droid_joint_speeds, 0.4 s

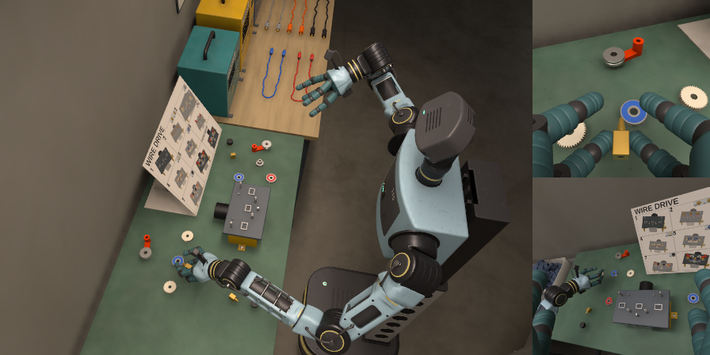R joints 51 71 5 142 -88 86 -25, 384 -198 488, 77 41 -49, 20 -88 -42, 112, tips 19 -66 131, 19 66 131, -19 66 131, -19 -66 131. L joints 28 26 -29 82 31 -42 94, 670 184 90, 78 -27 -57, -33 -94 0, 27, tips 19 22 131, 19 -21 131, -19 -12 132, -19 13 132. Torso joints 774. Base. Camera 408 703 1349, 4 -58 -82, -99 -16 6

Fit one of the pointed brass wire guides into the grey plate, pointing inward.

[0.04, 0.01, -0.01, 0.02, 0.02, 0.01, 0.03, 0.00, 0.000, 0.000, 0.000, 0.000, 0.000, 0.000, 0.000, 0.000, 0.000, 0.000, 0.000, 0.000, -0.02, 0.02, 0.01, 0.04, 0.00, -0.01, 0.01, 0.76, 0.000, 0.000, 0.000, 0.000, 0.000, 0.000, 0.000, 0.000, 0.000, 0.000, 0.000, 0.000, 0.000, 0.002, -0.002, 0.000]
